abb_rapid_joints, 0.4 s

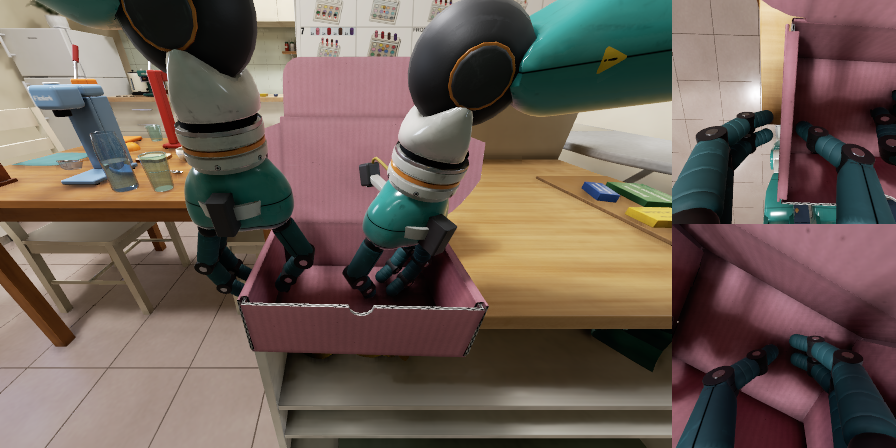R joints 76 43 -78 108 -114 72 -37, 434 -55 843, 19 13 -97, 50 -87 -2, 12, tips 0 -15 145, 12 14 147, -12 14 147. L joints 102 44 -105 111 -98 59 -2, 415 82 866, 14 0 -99, -3 -100 0, 24, tips 0 22 145, 12 -20 146, -12 -20 146. Torso joints 484. Base. Head 0 30. Camera 198 0 1065, 87 0 -50, 0 -100 0
T_ROB_R: MoveAbsJ [76.2,43.4,-77.5,107.7,-114.4,72.4,-37.1], vmax, fine, tool0;
T_ROB_R: g_MoveTo 12.0;
T_ROB_R: Set_thumb [0.0,-14.9,145.2];
T_ROB_R: Set_index [11.5,14.0,146.6];
T_ROB_R: Set_middle [-11.5,14.4,146.5];
T_ROB_L: MoveAbsJ [101.9,44.4,-104.7,110.9,-98.4,59.3,-2.1], vmax, fine, tool0;
T_ROB_L: g_MoveTo 24.3;
T_ROB_L: Set_thumb [0.0,21.7,144.5];
T_ROB_L: Set_index [11.5,-19.7,145.5];
T_ROB_L: Set_middle [-11.5,-19.7,145.7];
Set_torso [483.8];
Set_base [0.0,0.0,0.0];
Set_head [-0.1,29.9];

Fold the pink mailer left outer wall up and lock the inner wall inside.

T_ROB_R: MoveAbsJ [75.4,43.6,-77.9,107.5,-115.0,71.8,-37.3], vmax, fine, tool0;
T_ROB_R: g_MoveTo 21.5;
T_ROB_R: Set_thumb [0.0,-15.1,145.3];
T_ROB_R: Set_index [11.5,14.4,146.8];
T_ROB_R: Set_middle [-11.5,32.9,151.5];
T_ROB_L: MoveAbsJ [104.0,46.0,-103.3,112.2,-95.9,60.9,-3.1], vmax, fine, tool0;
T_ROB_L: g_MoveTo 29.3;
T_ROB_L: Set_thumb [0.0,23.3,144.8];
T_ROB_L: Set_index [11.5,-22.2,146.0];
T_ROB_L: Set_middle [-11.5,-22.2,146.2];
Set_base [-0.1,0.1,0.0];
